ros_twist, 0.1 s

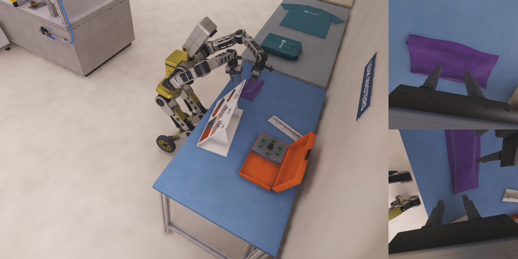R 401 41 114, 34 5 -94, 94 8 34, 44. L 511 156 75, 1 0 -100, -4 -100 0, 54. Base. Camera 729 -1312 1218, -26 57 -78, 88 48 6

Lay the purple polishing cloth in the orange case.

right_twist: {linear: {x: 0.000, y: 0.000, z: 0.000}, angular: {x: 0.00, y: 0.00, z: 0.00}}
right_gripper: {position: 0.044}
left_twist: {linear: {x: -0.031, y: 0.001, z: -0.200}, angular: {x: -0.01, y: -0.08, z: 0.10}}
left_gripper: {position: 0.054}
cmd_vel: {linear: {x: 0.000, y: 0.000}, angular: {z: 0.00}}
